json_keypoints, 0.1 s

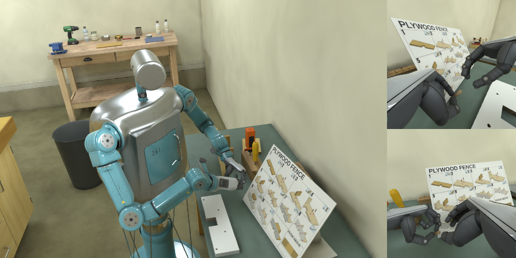R 409 110 140, -25 67 -70, 94 35 0, 22, tips 15 26 124, 24 63 125, 6 63 125. L 394 152 91, 21 -64 -74, -96 -27 -3, 0, tips 18 -35 106, 19 -53 108, 6 -45 64. Base. Camera 1044 -877 1055, -56 68 -47, 79 60 -8
{"right": {"points": [438.2, 30.0, 224.1, 389.1, 103.0, 139.8, 428.2, 117.5, 139.9], "thumb": [15.0, 26.4, 124.2], "index": [23.8, 62.9, 125.2], "middle": [6.1, 63.3, 125.2]}, "left": {"points": [368.9, 229.7, 179.1, 384.1, 149.7, 90.4, 403.3, 155.1, 91.1], "thumb": [17.6, -35.0, 106.2], "index": [18.9, -53.1, 107.9], "middle": [6.4, -44.5, 64.0]}, "base": [0.0, 0.0, 0.000]}

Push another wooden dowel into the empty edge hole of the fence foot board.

{"right": {"points": [438.2, 30.1, 224.1, 394.2, 104.7, 139.7, 423.3, 115.5, 139.8], "thumb": [15.6, 32.5, 123.3], "index": [23.3, 60.5, 124.7], "middle": [6.1, 61.2, 124.7]}, "left": {"points": [367.2, 227.9, 178.1, 387.9, 144.7, 93.5, 407.0, 151.8, 93.7], "thumb": [17.8, -38.0, 104.9], "index": [19.4, -49.4, 105.8], "middle": [6.4, -44.5, 63.9]}}
